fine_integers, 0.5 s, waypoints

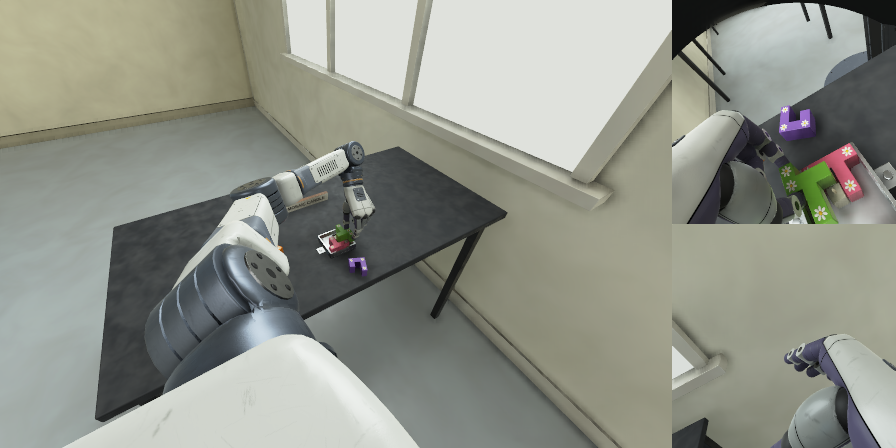R 562 -51 338, 50 74 -44, 84 -54 4, 96, tips 15 -12 123, 21 106 124, 4 106 125, -13 107 122, -28 104 102. L 416 543 60, -18 -1 -98, 3 100 -1, 14, tips 15 -28 124, 15 -68 125, 6 -44 63, -10 -43 55, -22 -42 50. Camera 92 72 606, 37 64 -67, 86 -50 0
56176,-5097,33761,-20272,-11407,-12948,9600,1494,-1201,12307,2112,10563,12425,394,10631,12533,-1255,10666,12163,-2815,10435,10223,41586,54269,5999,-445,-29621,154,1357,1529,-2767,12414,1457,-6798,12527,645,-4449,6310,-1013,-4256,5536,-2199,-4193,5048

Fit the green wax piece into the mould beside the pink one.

56168,-5095,33766,-20272,-11410,-12952,9600,1492,-1200,12307,2112,10562,12425,393,10631,12533,-1256,10666,12164,-2815,10434,10224,41485,54270,4883,-564,-29665,32,33,1643,-4561,11915,1724,-4993,12027,644,-4453,6304,-1037,-4240,5552,-2134,-4144,5086
